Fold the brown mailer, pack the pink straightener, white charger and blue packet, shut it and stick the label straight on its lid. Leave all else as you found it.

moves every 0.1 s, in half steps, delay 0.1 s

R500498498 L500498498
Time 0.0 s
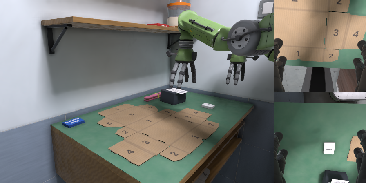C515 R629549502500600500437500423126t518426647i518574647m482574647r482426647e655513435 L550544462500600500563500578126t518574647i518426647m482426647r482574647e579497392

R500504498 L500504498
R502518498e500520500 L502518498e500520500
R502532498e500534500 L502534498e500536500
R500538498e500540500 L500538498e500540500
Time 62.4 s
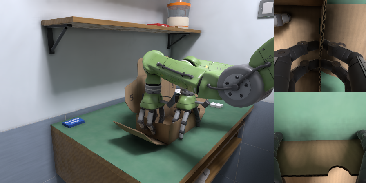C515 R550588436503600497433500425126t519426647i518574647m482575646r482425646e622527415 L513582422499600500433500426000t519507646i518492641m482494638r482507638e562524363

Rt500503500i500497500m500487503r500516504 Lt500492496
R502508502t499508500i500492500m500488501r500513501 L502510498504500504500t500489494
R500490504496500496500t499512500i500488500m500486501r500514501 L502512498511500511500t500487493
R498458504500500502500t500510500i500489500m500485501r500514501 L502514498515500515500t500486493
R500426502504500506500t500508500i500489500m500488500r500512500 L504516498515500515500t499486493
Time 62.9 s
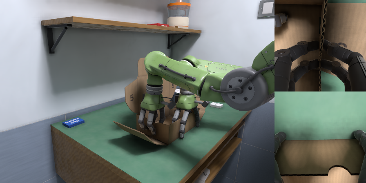C515 R550587436504600497433500425116t518434647i518566647m482568646r482433647e621527415 L513583423495600504433500426000t519506645i518492640m482494638r482507638e564526360

R506404502506500506500t500505500i500489500m500488500r500511500 L506518496513500515500
R510398507t500504500i500489500m500488500r500511500 L504520496513500515500
R520404531500500500500t500505500i500489500m500488500r500511500 L504518496509500510500
R531418560t500507500i500489500m500488500r500511500 L504518498
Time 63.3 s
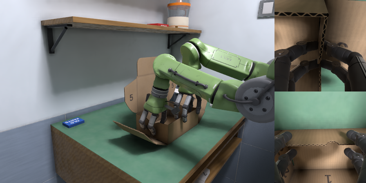C515 R551569437500600500433500425094t518443647i518553647m482552647r482447647e623524415 L513583423483598515433500426000t518504644i518491639m482494638r482507638e570530354

R541432582t500508500i500491500m500495500r500509500e511450525 Le504506496
R549444593t500509500i500496500m500495500r500505500e518442527 Lt501500501e504508496
R556460603t500509500i500497500r500503500e520450529 Lt501501502e504508496
R560476607t500501500i500494500m500493500r500506500e518466531 Lt502500502e504508496
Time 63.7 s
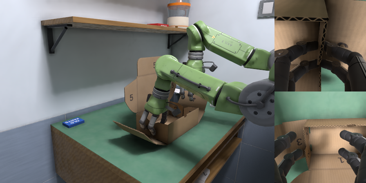C515 R559554452499600500433499425075t518452647i518542647m482543647r482458647e625514420 L513583423482597516433500426000t518505644i518491639m482493638r482508639e571531353

R558486607t500510499i500478497m500479497r500521497e509486518 Lt501496500i500509497e504498496
R554490609500500500500t500501500i500499500m500499500r500500499e506484542 Lt501491497i500507498e502498496
R542500612498500502500t500504500i500499500m500499500r500501500 Lt500487493i500506498
R531510614496500504500t500499500i500511501m500511501r500489501
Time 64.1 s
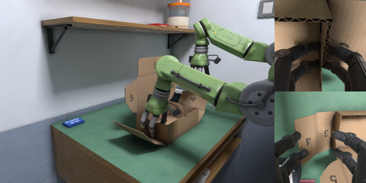C515 R573550479499600498433498425056t518460647i518532646m482532646r482468646e627508431 L513584423482597516433500426000t519509648i518495638m482494638r482507638e571531353

R523514617494502506500
R522520613494502506500 Lt499495497
R525538593491500513500 Lt498492495
R526558567485500517500 Lt498489493
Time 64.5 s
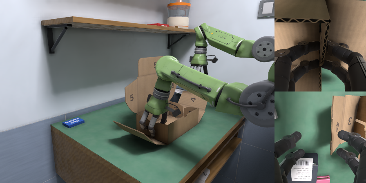C515 R577553500495600494433492426064t518459647i518539647m482540646r482460647e625506443 L513584423482597516433500426000t519508647i518494638m482494638r482507638e572531352

R520576539483500521500 Lt499486492
R511586517483500521500 Lt500483491
R498584496487500521500 Lt501482491
R485570483491500519500
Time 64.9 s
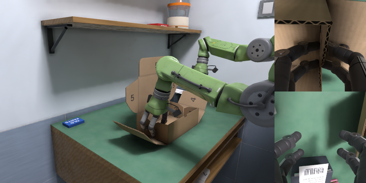C515 R582570510481596479436472428065t518459647i518540647m482540646r482460647e629509454 L513584423482597516433500426000t517506645i518493639m482494638r482507638e572531352

R468542464
R455514448502500506500
R451494443
R455484444502500504500
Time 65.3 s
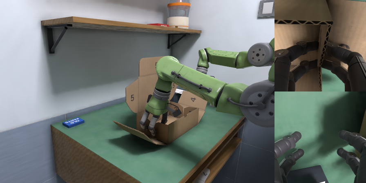C515 R576578504474594477439466429065t518459647i518540647m482540646r482460647e629513450 L513584423482597516433500426000t518505645i518492639m482494638r482507638e572531352

R457474450502500502500
R459468452504500502500
R459468452506502502500
R459470450506502502500
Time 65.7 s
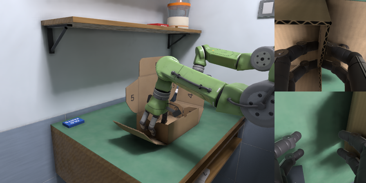C515 R566573493473594480439467428065t518459647i518540647m482540646r482460647e627516443 L513584423482597516433500426000t518505645i518492639m482494638r482507638e572531352

R457478450506500502500
R455484448508500504500
R457496446512500505500
R459504448514500507500i500502500
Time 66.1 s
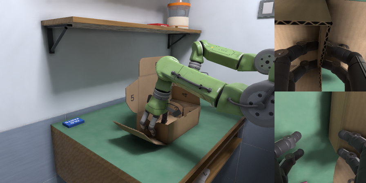C515 R557568483471595485439470427064t518459647i518539647m482540646r482460647e626518435 L513584423482597516433500426000t518505645i518491639m482494638r482507638e572531352

R461514450514500505500
R463524448512502503500i500509501
R467534448510502501500i500516503m500505501 Lt500499500
R471540450506502500500i500526506m500502500 Lt501499500
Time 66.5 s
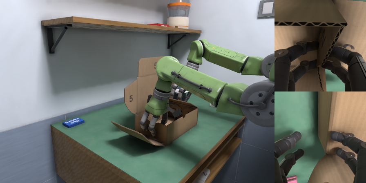C515 R549568474467594496440475424047t518459647i518522641m482539646r482460647e627521428 L513584423481597516433500426000t518505645i518492639m482494638r482508638e572531352

R482526471506502500500i500518503
Ri500510501 Lt501495498i500507498
Ri500504500 Lt501491497
Ri500499500 Lt501488495
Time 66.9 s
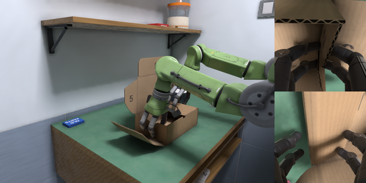C515 R545573467467594499439478424074t518459647i518550647m482541646r482460647e628523424 L513584423482597516433500426000t519508647i518494639m482494638r482508638e572531352

Ri500496500
Ri500493500
R502500500i500491500
R504500500i500490500
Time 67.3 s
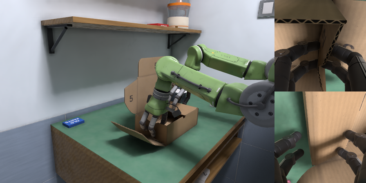C515 R545573467467594499439478424075t518460647i518550647m482541646r482460647e628523424 L513584423482597516433500426000t519507646i518493639m482494638r482508638e572531352

Ri500490499
Ri500490499
Ri500490499
Ri500491500
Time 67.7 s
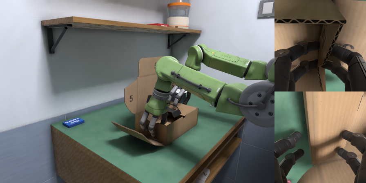C515 R545573467467594499439478424068t518460647i518544646m482541646r482460647e628523424 L513584423482597516433500426000t519507646i518493639m482494638r482508638e572531352

Ri500492500
Ri500493500
hold
Ri500494500
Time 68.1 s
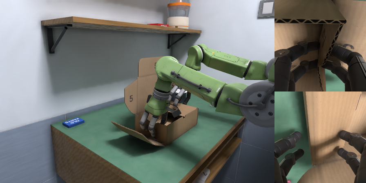C515 R545573467467594499439478424065t518460647i518540646m482541646r482460647e628523424 L513584423482597516433500426000t519507646i518493639m482494638r482508638e572531352

R500506500506500502500t500506500i500498500m500494500r500506500
R498514500518502507500t500511500i500500501m500489500r500511500
R496520498529504512500t500512500i500501500m500488500r500512500
R494520498533504514500t500511500m500489500r500511500
